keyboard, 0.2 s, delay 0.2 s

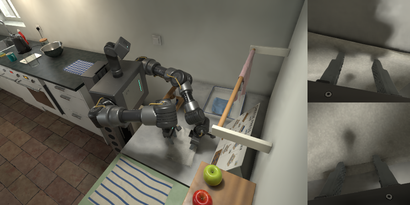R -15 1000 751, 19 98 -9, -41 0 -91, 51. L 101 1000 699, -25 96 11, -41 0 -91, 51. Base. Camera 1026, -10 66 75, 99 14 0

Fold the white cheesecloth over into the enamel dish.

R> f4 s1 L> a1 f4
